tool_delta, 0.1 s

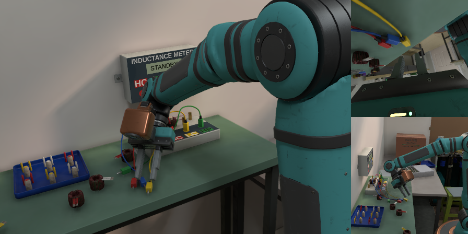R -100 436 717, -18 70 -70, 97 0 -25, 28. Camera 488, -2 37 93, 100 6 0

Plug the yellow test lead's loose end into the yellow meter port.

R511501510499500499500
